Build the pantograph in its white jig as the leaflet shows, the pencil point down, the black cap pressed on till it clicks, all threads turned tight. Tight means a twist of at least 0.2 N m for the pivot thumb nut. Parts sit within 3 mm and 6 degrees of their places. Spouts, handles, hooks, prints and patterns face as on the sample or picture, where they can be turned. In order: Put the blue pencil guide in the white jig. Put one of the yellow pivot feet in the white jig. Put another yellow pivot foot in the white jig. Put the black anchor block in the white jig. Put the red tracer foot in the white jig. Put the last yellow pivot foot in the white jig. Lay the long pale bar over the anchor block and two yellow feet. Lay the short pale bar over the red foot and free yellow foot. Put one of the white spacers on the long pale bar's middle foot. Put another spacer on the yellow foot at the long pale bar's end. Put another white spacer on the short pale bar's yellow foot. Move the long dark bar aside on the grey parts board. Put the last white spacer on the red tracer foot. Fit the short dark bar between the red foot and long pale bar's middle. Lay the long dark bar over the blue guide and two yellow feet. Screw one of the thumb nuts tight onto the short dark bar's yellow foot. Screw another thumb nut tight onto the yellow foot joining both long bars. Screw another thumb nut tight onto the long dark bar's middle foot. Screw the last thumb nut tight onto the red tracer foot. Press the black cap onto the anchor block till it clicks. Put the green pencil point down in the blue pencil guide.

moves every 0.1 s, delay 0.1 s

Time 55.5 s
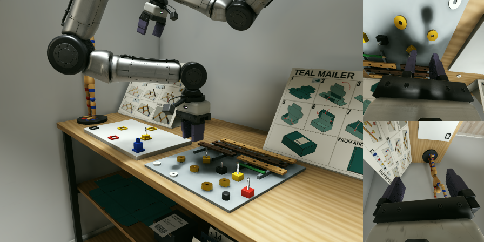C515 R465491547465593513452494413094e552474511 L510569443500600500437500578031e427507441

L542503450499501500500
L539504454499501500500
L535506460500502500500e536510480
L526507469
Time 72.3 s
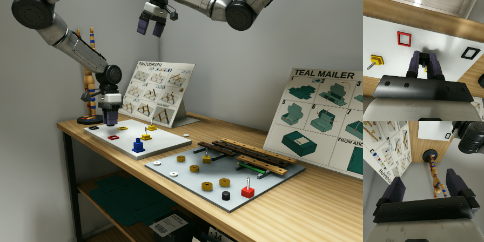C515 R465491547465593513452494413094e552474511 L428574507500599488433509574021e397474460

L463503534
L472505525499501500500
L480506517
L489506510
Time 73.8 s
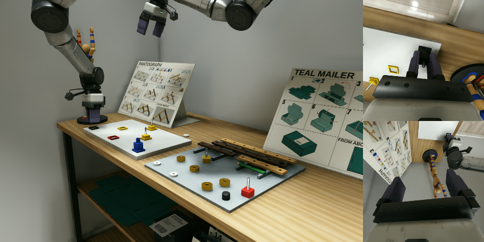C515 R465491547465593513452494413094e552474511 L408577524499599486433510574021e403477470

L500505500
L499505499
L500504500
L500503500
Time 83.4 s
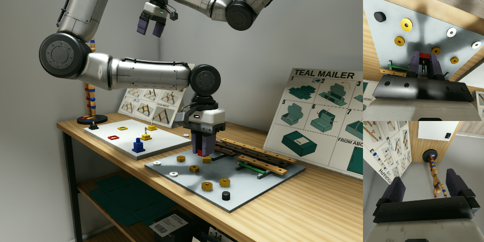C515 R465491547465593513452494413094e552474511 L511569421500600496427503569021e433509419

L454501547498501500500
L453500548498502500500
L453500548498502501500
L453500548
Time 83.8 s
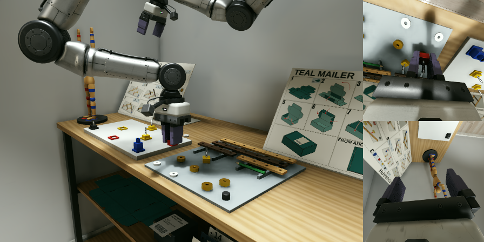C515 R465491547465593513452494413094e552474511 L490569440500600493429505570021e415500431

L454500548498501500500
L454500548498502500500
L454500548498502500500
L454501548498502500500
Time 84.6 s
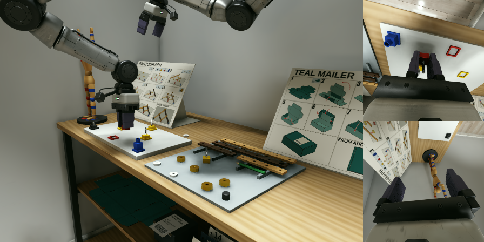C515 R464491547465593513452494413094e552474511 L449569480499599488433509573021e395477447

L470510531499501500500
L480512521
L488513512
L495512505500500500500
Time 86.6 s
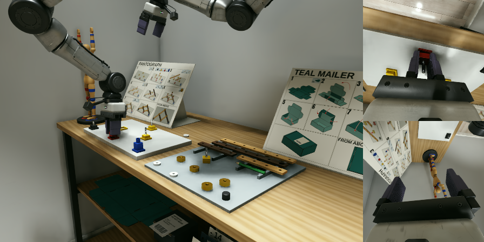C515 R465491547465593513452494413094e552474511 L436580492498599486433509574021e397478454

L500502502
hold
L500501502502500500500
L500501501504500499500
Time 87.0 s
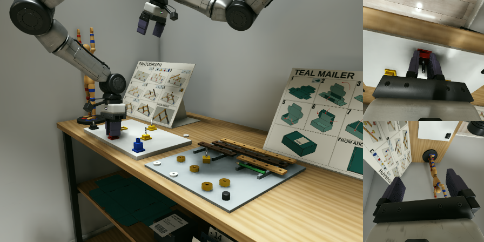C515 R465491547465593513452494413094e552474511 L436581493498599486433510574021e398479454

L500501500506500499500
L500502500508500499500
L500503499508500499500
L500502499506500500500
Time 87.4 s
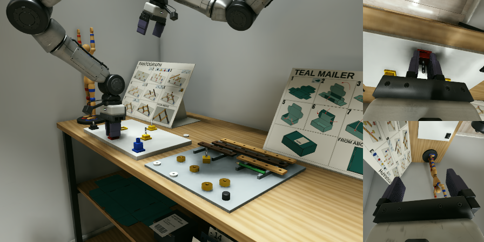C515 R465491547465593513452494413094e552474511 L436581493499600494433504575021e397479452

L500501499503500500500
hold
hold
L500500500500500500510
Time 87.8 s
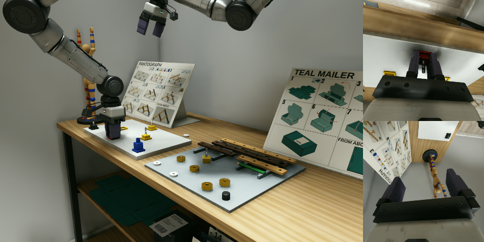C515 R465491547465593513452494413094e552474511 L436582492500600500433500575021e396478450

hold
hold
hold
hold
hold
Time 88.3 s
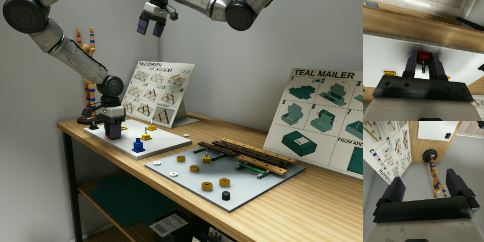C515 R465491547465593513452494413094e552474511 L436582492500600500433500575031e396478450

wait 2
L500497500
L500494500
L500487500
L501481500
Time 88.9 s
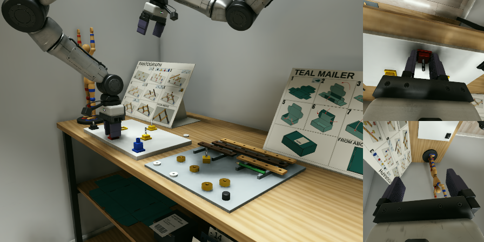C515 R465491547465593513452494413094e552474511 L436580492500600500433500575031e396478450

L504477497500502500500
L510477493500503500500
L519480487500505500500
L529485481500508500500
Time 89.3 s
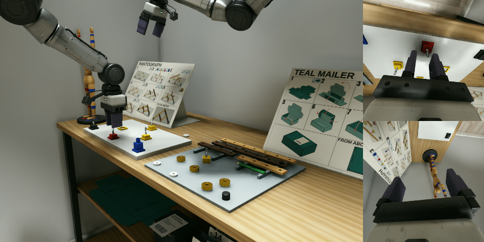C515 R465491547465593513452494413094e552474511 L439570490499600501436499577031e393473448

L539492474499511500500
L547498469499513500500
L552502466500513500500
L553503465500514500500e521527501
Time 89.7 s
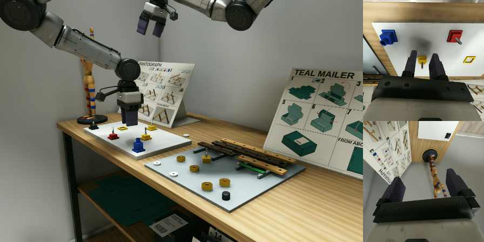C515 R465491547465593513452494413094e552474511 L457567479499600500450500586031e395477447

L553503465500514500500
L552502466500514499500
L553503465500514499500
L553503464500515500500
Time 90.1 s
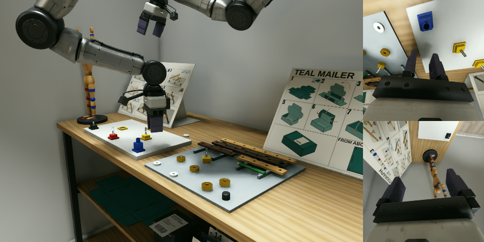C515 R465491547465593513452494413094e552474511 L480568465500600500469500595031e405490447

L553502465500515500500
L551503466499514500500
L546505469499512500500e540526499
L540507474500511500500
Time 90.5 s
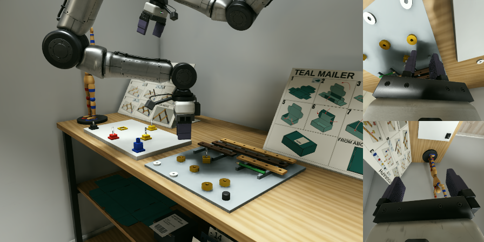C515 R465491547465593513452494413094e552474511 L503570451500600500490500599031e422503446

L530507481500508500500
L521507486500506500500
L511506492
L504505497
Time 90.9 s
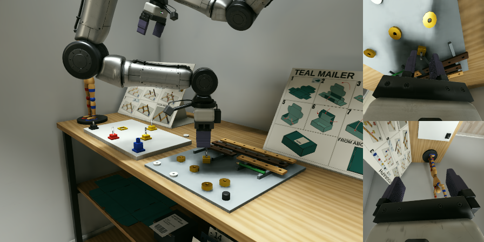C515 R465491547465593513452494413094e552474511 L516573443499600500501500600031e435511445

hold
L500501500
hold
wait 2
L499503500
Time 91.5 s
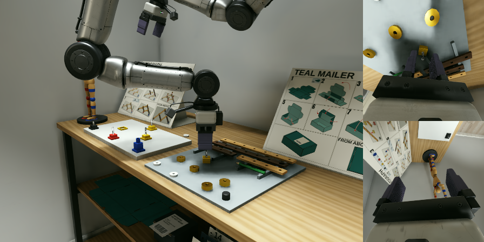C515 R465491547465593513452494413094e552474511 L516574443500600500501500600031e436511445

L499507500
L500513499500501500500
L501517499
L500518500
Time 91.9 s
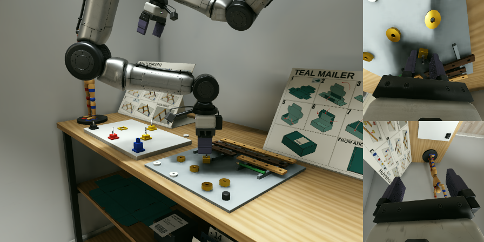C515 R465491547465593513452494413094e552474511 L516578443500600500502500600031e437511445

L500515500
L500509500
L500504500
L500502500
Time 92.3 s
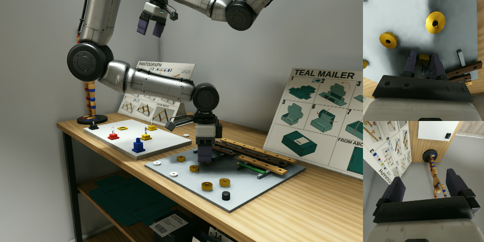C515 R465491547465593513452494413094e552474511 L516583443500600500502500600031e438512444

hold
hold
L500500500500500500469
hold
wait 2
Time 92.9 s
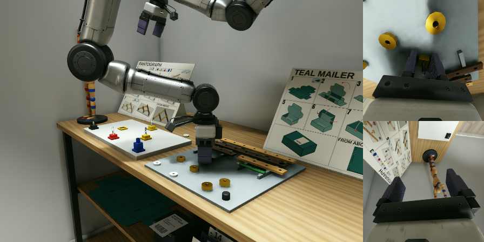C515 R465491547465593513452494413094e552474511 L516584443500600500502500600031e439512444

hold
hold
hold
hold
L500496500
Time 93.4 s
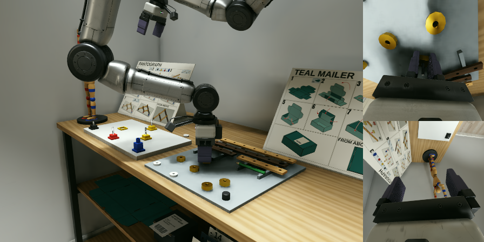C515 R465491547465593513452494413094e552474511 L516584443500600500502500600021e439512444

L500492500
L500486501
L498480502500499500500
L494476507499498500500
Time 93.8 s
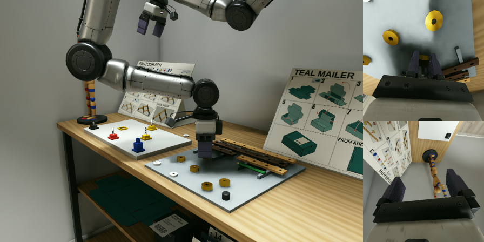C515 R465491547465593513452494413094e552474511 L516579443500600500502500600021e438512444

L487476513499497500500e484491510
L478481522499494501500
L470487531499492502500
L462493540499490502500
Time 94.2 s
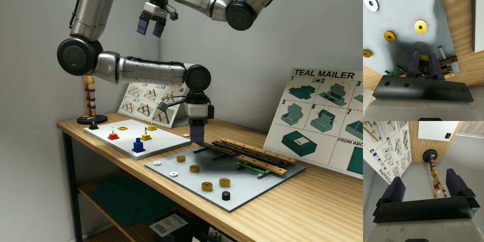C515 R465491547465593513452494413094e552474511 L509570450499600499495501600021e431508447

L457497546499488501500
L455500548498487501500
L454500548498487502500
L454500549498487502500
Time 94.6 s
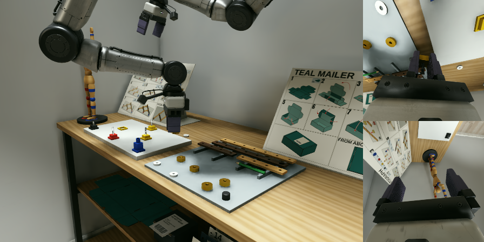C515 R465491547465593513452494413094e552474511 L490569469498600496477504597021e417499452

L454500549498487501500
L454500549498487501500
L455500548498487501500
L455500548498487501500e488481514
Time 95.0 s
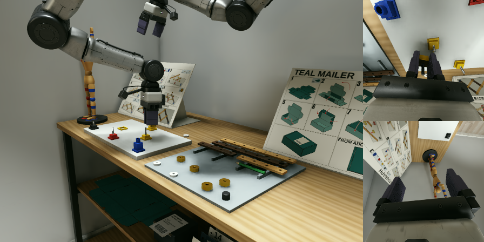C515 R465491547465593513452494413094e552474511 L469569489497600492459506591021e407489456

L455500548498488501500
L455500548498488501500
L458502545498488501500
L464506538499490501500
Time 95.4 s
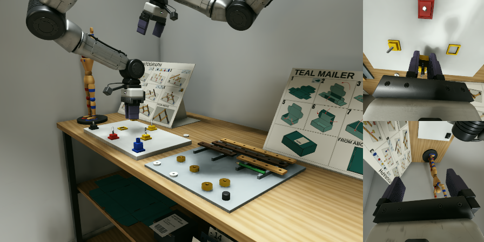C515 R465491547465593513452494413094e552474511 L449569509498599488442509581021e403482462

L472510531499492500500
L481513520499494500500
L489513512
L496511505500499501500
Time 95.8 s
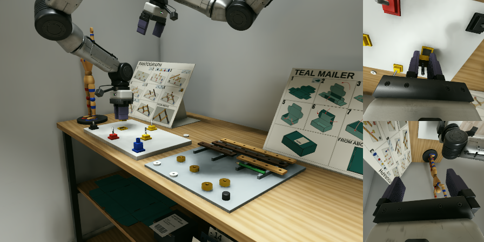C515 R465491547465593513452494413094e552474511 L438573521500599486434510574021e406482467

L499508502
L500504500
hold
hold
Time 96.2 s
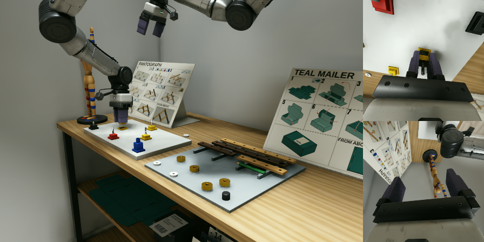C515 R465491547465593513452494413094e552474511 L437576522499599486433510574021e408484468

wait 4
L500503499
L500506499
L500506499
L500506500
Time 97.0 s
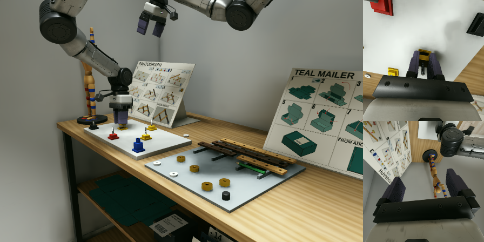C515 R465491547465593513452494413094e552474511 L437578521499599486433510574021e408485468

L500505500
L501504500
L500503500
L500502500
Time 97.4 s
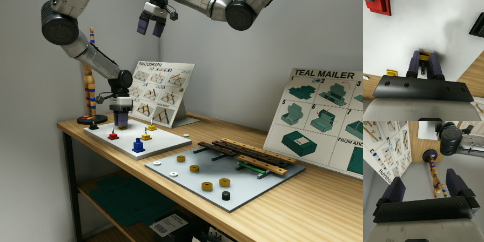C515 R465491547465593513452494413094e552474511 L437580521499599486433510574021e409486468

L500501501
L500501502
L500501502502500500500
L500501501504500499500
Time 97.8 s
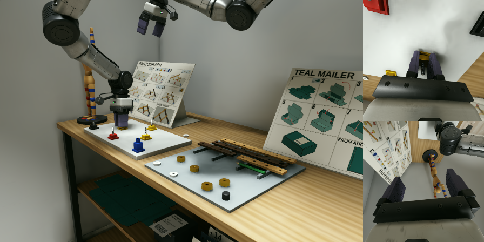C515 R465491547465593513452494413094e552474511 L437580522499599486433510574021e410486468

L500502500506500499500
L500503499508500499500
L500503499508500499500
L500502499506500499500
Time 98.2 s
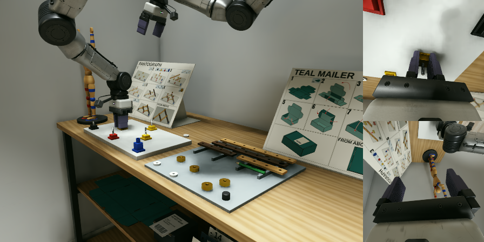C515 R465491547465593513452494413094e552474511 L437581521500600496433503575021e408486466

L500501499503500500500
hold
hold
L501500500500500500510
hold
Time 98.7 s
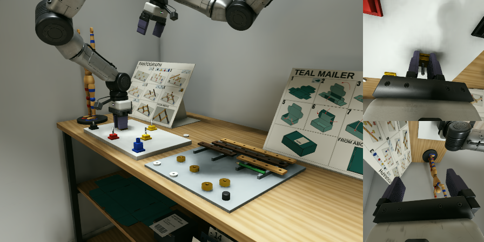C515 R465491547465593513452494413094e552474511 L437582521500600500433500575021e407486463

hold
L500501500
hold
hold
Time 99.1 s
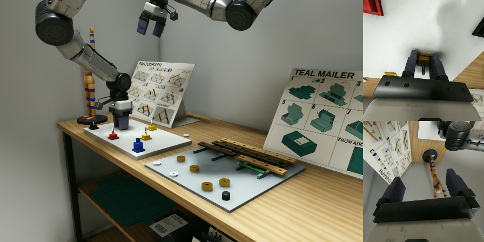C515 R465491547465593513452494413094e552474511 L437582521500600500433500575031e407486464

hold
L500497500
L500493500
L499486500
L500481500
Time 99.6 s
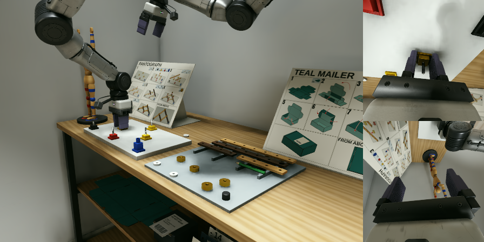C515 R465491547465593513452494413094e552474511 L437581521500600500433500575031e407485463

L503476498500501500500
L509475495500503500503
L518478490500507500500
L529483484500511500500
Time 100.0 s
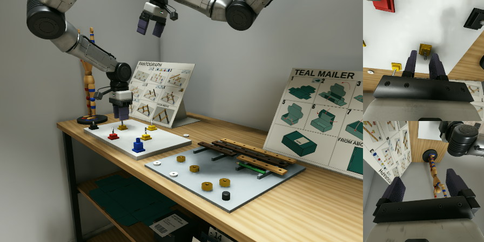C515 R465491547465593513452494413094e552474511 L439571520500600500435500576031e402481462

L540491478499515500500
L548497474499518500500e508508505
L554500471500520500500
L556501470500521500500
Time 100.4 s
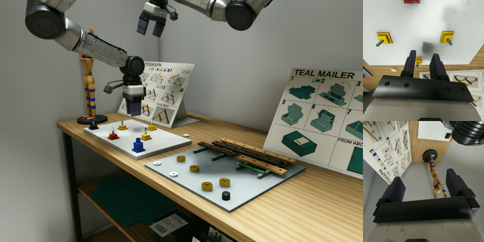C515 R465491547465593513452494413094e552474511 L455566512499600500452500588034e403482462

L556502469500521499500
L556502469500521499500
L555502470499522500500
L556502470499522500500
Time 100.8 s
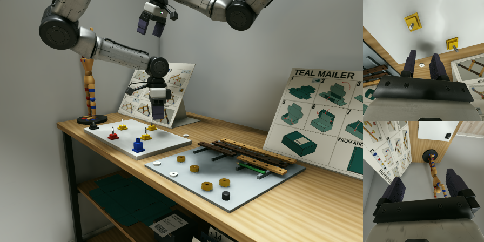C515 R465491547465593513452494413094e552474511 L479567500500600500482500598034e412490465

L557502470500521500500
L556502469500521500500
L556502469500521500500
L556501470500521500500
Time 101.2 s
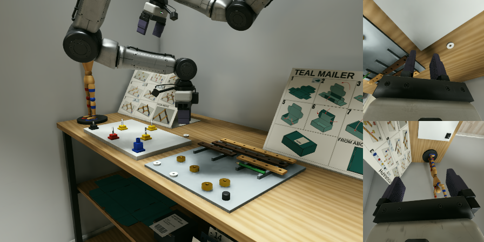C515 R465491547465593513452494413094e552474511 L504568487500600500515500599034e428500469

L556501470500521500500e549515510
L555502470500521500500
L555502470500522500500
L555502470499521499500
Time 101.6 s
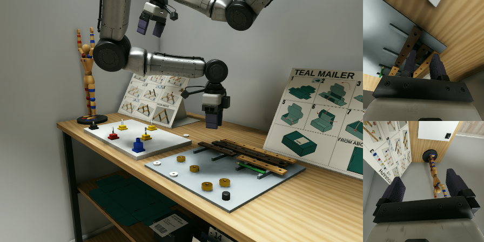C515 R465491547465593513452494413094e552474511 L529568475499600500545500589034e449507473

L550503473499519499500
L542506477500516500500
L531507482500512500500
L523507487500509500500
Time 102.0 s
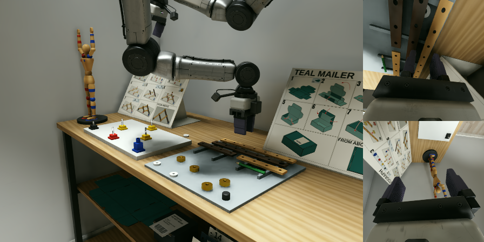C515 R465491547465593513452494413094e552474511 L551570464500600500569500573034e471510473

L512506493500505500500
L505505497
hold
hold
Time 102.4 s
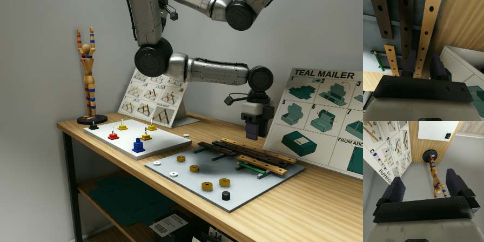C515 R465491547465593513452494413094e552474511 L557573461500600500575500567034e478511472

hold
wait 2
L500503501500500500497
L499507501
L499513500
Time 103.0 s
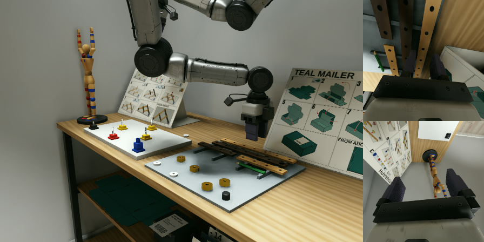C515 R465491547465593513452494413094e552474511 L557573461500600500574500567034e478511472

L499517500
L499517500
L500515501
L500510500
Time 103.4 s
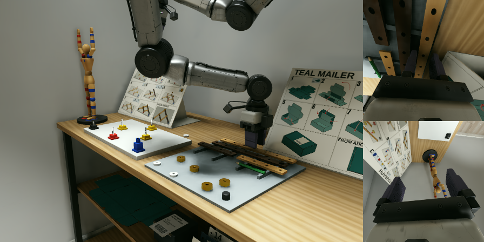C515 R465491547465593513452494413094e552474511 L557580461500600500574500567031e479511470

L500505500500501500500
hold
hold
L500500500500500499469
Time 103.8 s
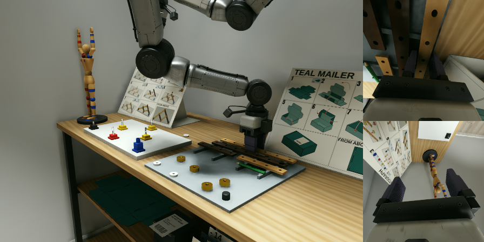C515 R465491547465593513452494413094e552474511 L557583461500600500575500566031e480512470

hold
hold
hold
hold
